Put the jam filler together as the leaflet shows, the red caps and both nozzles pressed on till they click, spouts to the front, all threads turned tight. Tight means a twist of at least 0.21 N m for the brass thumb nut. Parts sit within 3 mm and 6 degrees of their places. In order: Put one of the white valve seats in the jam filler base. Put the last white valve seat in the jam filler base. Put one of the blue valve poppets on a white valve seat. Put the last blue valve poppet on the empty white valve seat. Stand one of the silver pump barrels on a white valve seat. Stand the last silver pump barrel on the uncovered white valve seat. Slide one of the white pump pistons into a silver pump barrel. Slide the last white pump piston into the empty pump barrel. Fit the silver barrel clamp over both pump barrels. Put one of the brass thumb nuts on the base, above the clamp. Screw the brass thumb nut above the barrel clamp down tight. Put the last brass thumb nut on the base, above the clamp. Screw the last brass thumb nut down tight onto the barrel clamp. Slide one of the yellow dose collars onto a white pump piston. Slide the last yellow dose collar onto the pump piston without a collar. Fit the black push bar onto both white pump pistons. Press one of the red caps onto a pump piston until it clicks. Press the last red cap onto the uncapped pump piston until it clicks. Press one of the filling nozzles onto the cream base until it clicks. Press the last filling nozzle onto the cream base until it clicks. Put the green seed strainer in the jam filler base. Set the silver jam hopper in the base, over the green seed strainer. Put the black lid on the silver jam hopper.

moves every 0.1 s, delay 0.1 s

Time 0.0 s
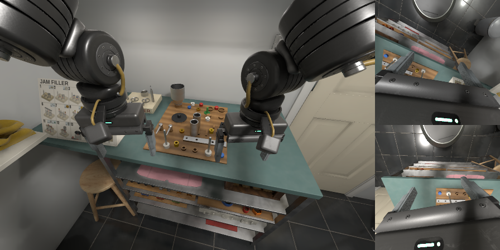C540 R535577306500600500400500495110e597501307 L464571305500600500400500495110e404489288 E498540

hold
R500498500 L500498500
R500492500e500492500 L500492500e500492500
R500484500e500484500 L500485500e500484500
R500477499e500478500 L500478499e500478500
R500474499e500476498 L500473499e500476498
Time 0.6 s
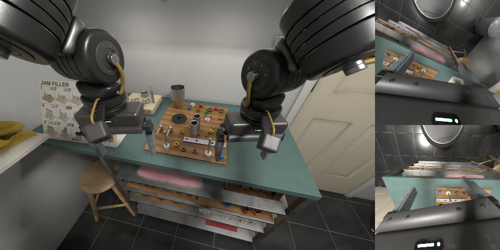C540 R535577306500600500400500495110e597501306 L464571305500600500400500495110e404489288 E498540

R500474500e500476498 L500473500e500476498
R500477500e500477499 L500476500e500478499
R500479500e500479500 L500479500e500479500
R500479500e500479501 L500480500e500479500
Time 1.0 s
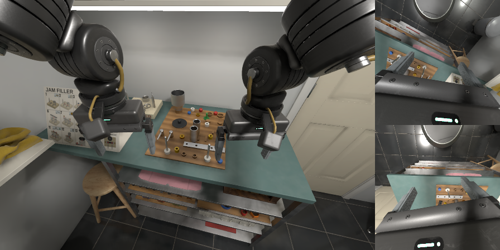C540 R535576306500600500400500495110e597500306 L464570305500600500400500495110e404488287 E498540

R500479500e500479501 L500479500e500479501
R500478500e500478500 L500478500e500478500
R500478500e500478500 L500478500e500478500
R500480500e500479501 L500480500e500479501
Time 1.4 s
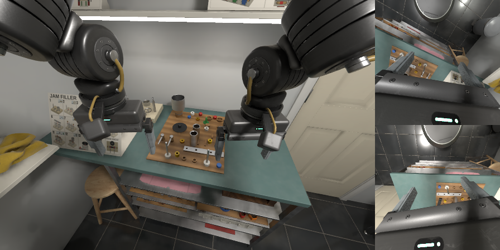C540 R535576306500600500400500495110e597501306 L464570305500600500400500495110e404488287 E498540

R500484500e499481503 L500484500e500481503
R500491500e499488503 L500491500e500488503
hold
hold
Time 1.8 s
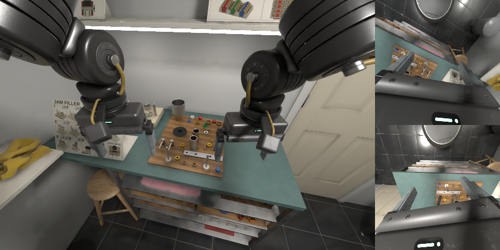C540 R535578307500600500400500495110e597502307 L464572305500600500400500495110e404489288 E498540

hold
hold
R500498499 L500499500500499500460
R501493499500501501500e506492491 L502500503500492500460
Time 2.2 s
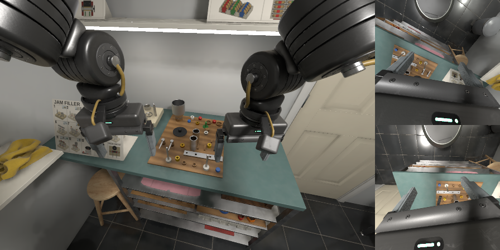C540 R535578306500600500400500495110e597501307 L464572305500600500400500495110e404489288 E498540

R503486498500503503500e512485482 L503502507499485500460
R505476495500505505500e520479471 L504503509499481500460
R506469492500506506500e524480467 L505503509499480500460
R507463485501507507500e527485466 L505503508499480500473
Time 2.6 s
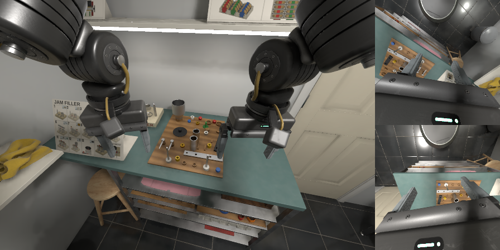C540 R536572305496600500400496499110e601496300 L465572307500600499402500478067e405490290 E498540

R508460479502507508500e529490467 L504503509500480499500
R509461473502507507500e529491466 L504503510500480499500
R510464469502506505500 L504503510499480499500
R510472468503505503500 L504503509499481500500
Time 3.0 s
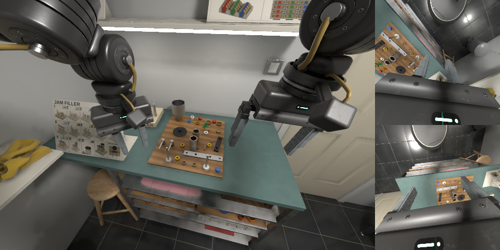C540 R539557298486599503401486509110e613491286 L467574311501600498413500451040e407492293 E498540

R510479471504505502500e516498477 L504504509499481500500
R509487478503504500500e511499484 L504504509500480499500
R506493485502502499500 L504503510500480499500
R503497493 L504503511500480499500
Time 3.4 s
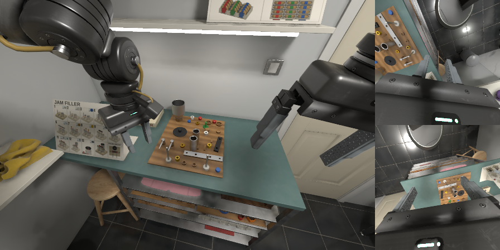C540 R543547286483598510403482515110e620490276 L469575315503600497430500429040e408494296 E498540

L504504510499481499500
R500500500499501500500 L504504510499481499500
L504503510500481499500
R500500500500500500500 L504503510500480499500
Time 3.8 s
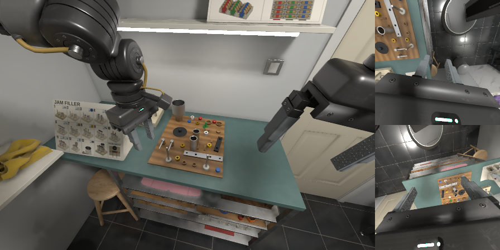C540 R544547284484598510403482516110e621489274 L471577320505600497456500410040e409497299 E498540

L504503510500480499500
L504503510500480499500
L504504510500481499500
L505504510500481499500
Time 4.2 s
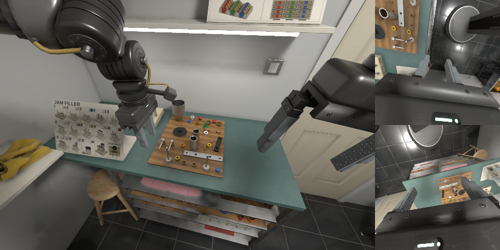C540 R544547284484598511403482515110e621489274 L472578323507600499479500402040e410499301 E498540

L505503510500480499500e503503503
L504503509500481499500e503502502
L504503510501480499500
L504503510501481499500
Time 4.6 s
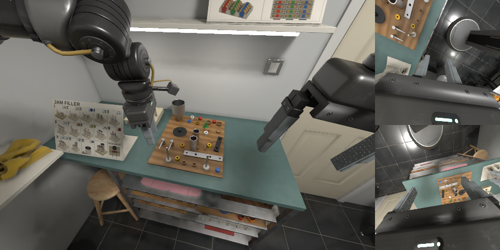C540 R544546284484598511403482515110e620489274 L474580328508600501511500401040e412501303 E498540

L504503510500480499500
L504504510500481499500
L504504511501481499500
L504503510501481499500e506497500
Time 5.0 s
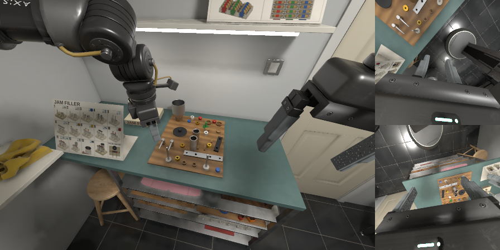C540 R544546284484598511403482515110e621489274 L476581332509600503535500406040e413503305 E498540

L504503510501480499500e507494498
R500500499 L504503510501480499500e506497500
L504503510501480499500
L503503510501480499500
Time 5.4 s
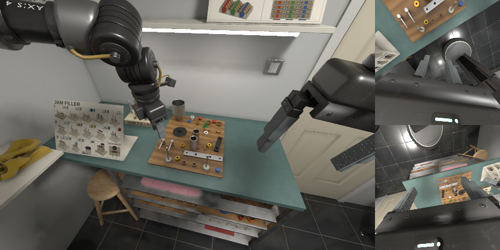C540 R544547284484598511403482515110e620489274 L478583337509599507563500422040e416502306 E498540

L503504510501481499500
L503504511501481499500
L503503510501481499500
L504503510501480500500
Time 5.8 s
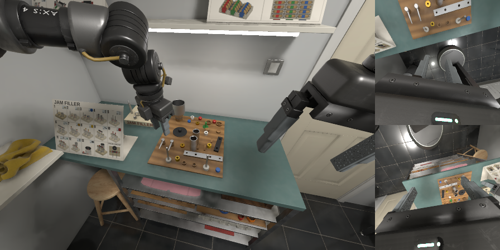C540 R544547284484598511403482515110e621489274 L479584341508599510582500442040e419505307 E498540

L504503510501480500500
L504504510501480500500e513496499
L503504510501480499500e513494498
L503503510501481499500
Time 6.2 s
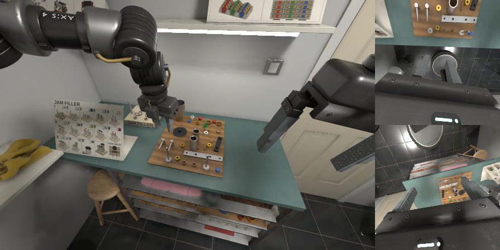C540 R544547284484598511403482515110e621489274 L480585345505599513593500464040e422505308 E498540

L503502510501481500500
L503503510501481500500
L503504510501480500500e514500501
L503504510501480500500e516496498
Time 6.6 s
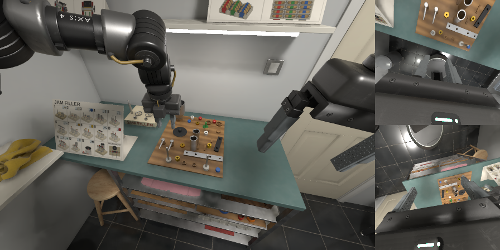C540 R544547284484598511403482515110e621489274 L481587349501599515600500492040e428505309 E498540

L503503510502480500500e517497499
L503503509502480500500e515503503
L503503509501482500500
L501502506500489500500
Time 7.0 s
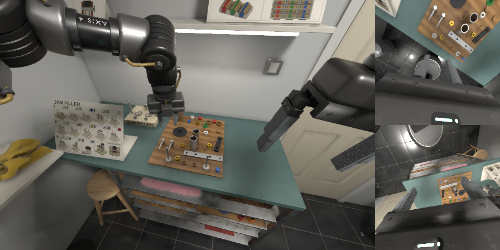C540 R544547284484598511403482515110e620489274 L483588354496599517597500524040e435506310 E498540

L500501503500496500500
hold
hold
hold
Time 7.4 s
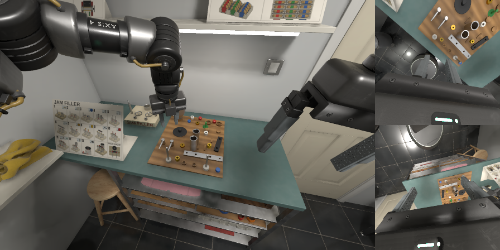C540 R544547284484598510403482515110e621489274 L483589355495599516595500530040e436506310 E498540

hold
B501500503
B503500510
B505500522
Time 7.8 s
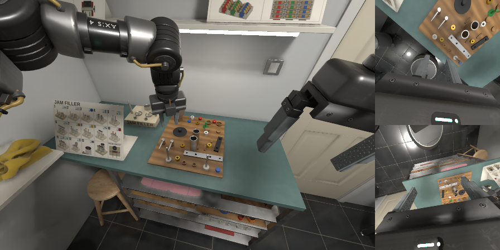C540 R544547284484598511403482515110e620489274 L483589355495599517595500530040e436506310 E498540

R498500501 L498501501500499500500 B508500534
B511500545
R497500502 L497501501 B513501553
B515501563
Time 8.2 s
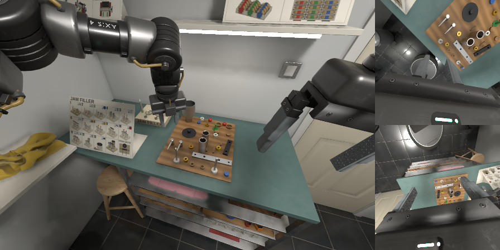C540 R544547284484598511403482515110e620489274 L483589355495598517595500531040e436506311 E498540

B517501570
B519501574
L498500500 B520501577
B520501580
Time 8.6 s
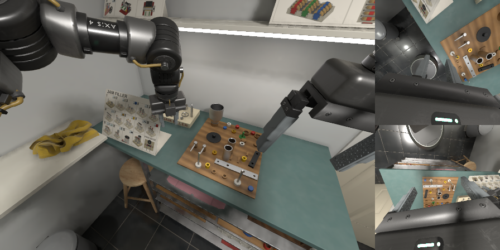C540 R544547284484598511403482515110e618489279 L483589355495598517595500531040e433506309 E498540

B520502580
B520502580
B519501575
B517501570
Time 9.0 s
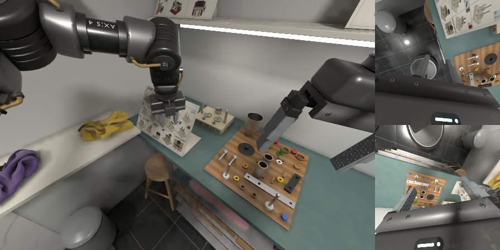C540 R544547284484598510403482515110e620489274 L483589354495599516595500531040e435506310 E498540

B515501563
L501499498 B514501555
B512501546
B509501535
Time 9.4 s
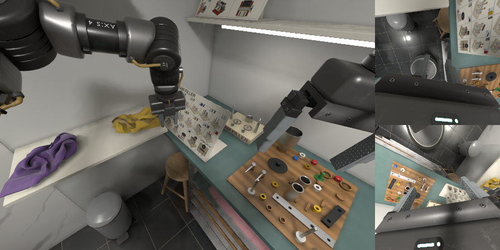C540 R544547284484598510403482515110e620489276 L483589354495599516595500531040e434506310 E498540

L502499500 B506501525
L502499499 B503500512
R502500498 L502499498 B506500498
L502499498 B517500483
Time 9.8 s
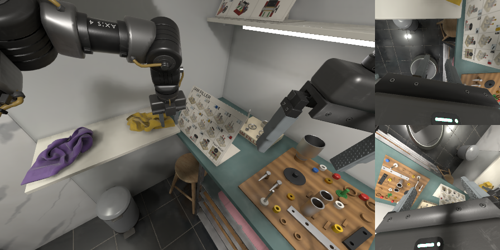C540 R544547284484598510403483515110e621489274 L483589354495599516595500531040e436506310 E498540

B532499467
R501501506 L502503506 B546498454
L502505508499501501500 B553498448
R502502507 B553498449
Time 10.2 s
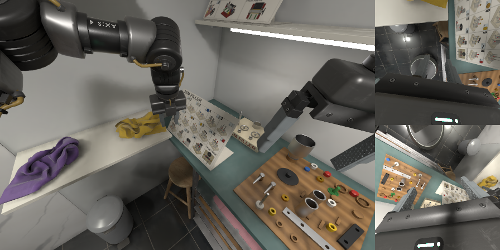C540 R544546284484598511403482515110e622489276 L484588355495598517595499530040e439506315 E498540

L501500500500500500500 B547498454
B536499464
B519500481
B506500491
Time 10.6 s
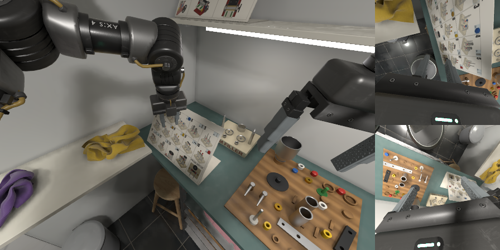C540 R544547284484598510403482516110e620489272 L483589354495599516595500530040e436506308 E498540

L496497495 B499500492
L497498497 B499500484
B500500473
B500500463
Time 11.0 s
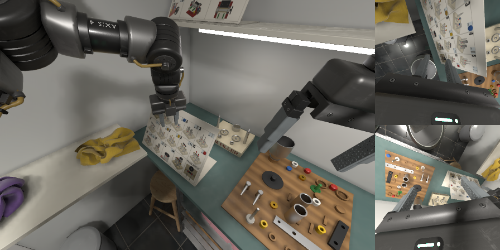C540 R544547284484598511403482515110e621489275 L483589355495598517595500530040e437506311 E498540

L504501502 B500500454
B500500446
R500499497 L501499498 B500500438
L500499498 B500500433
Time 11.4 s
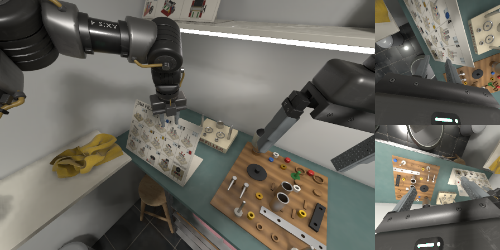C540 R544547284484598510403482515110e621489273 L483589354495599516595500530040e436506309 E498540

B500500428
B500500423
B500500420
B500500418
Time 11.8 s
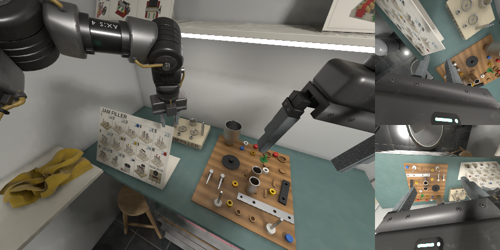C540 R544547284484598511403482515110e621489274 L484589355495598517595500530040e437506310 E498540

L501499499 B500500417
B500500416
B500500418
B500500420
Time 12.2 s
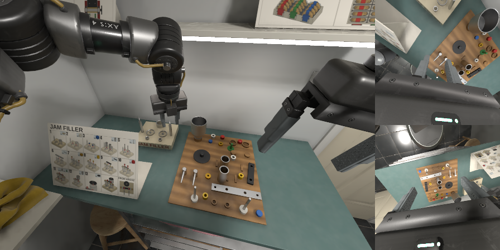C540 R544547284484598511403482515110e621489274 L484589355495598517595500530040e437506310 E498540

B500500424
B500500428
B500500434
L499499499 B501500440
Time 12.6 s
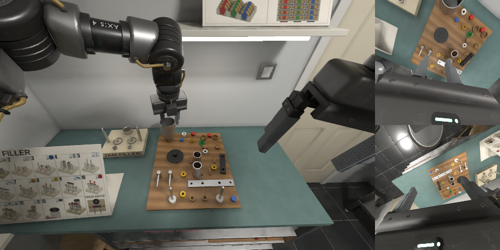C540 R544547284484598511403482515110e621489274 L484589355495598517595500530040e437506310 E498540

B501500448
L498500500 B500500456
B500500464
B500500474
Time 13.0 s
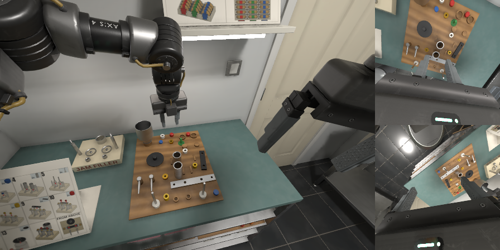C540 R544547284484598511403482515110e620489274 L484589355495598517595500530040e436506310 E498540

B500500484
R498500501 L498500500 B500500493
R498500501
hold
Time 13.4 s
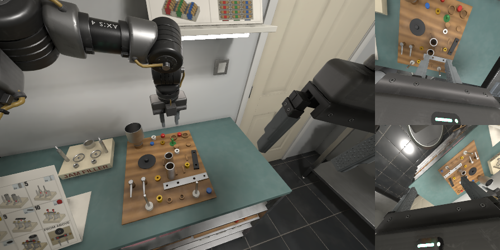C540 R544547284484598511403482515110e620489274 L483589355495598517595500530040e436506310 E498540

hold
hold
hold
E507502
